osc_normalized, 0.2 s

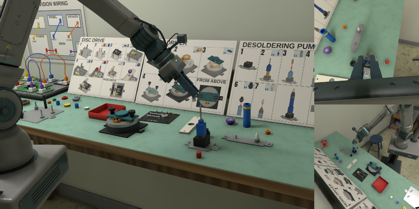R 316 -501 184, -4 -64 -77, -100 7 -1, 12. Base. Camera -769 -611 518, 93 19 -32, 18 -98 -8

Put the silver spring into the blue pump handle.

[-0.002, 0.003, -0.001, 0.000, 0.000, 0.000, 0.85, 0.000, 0.000, 0.000]
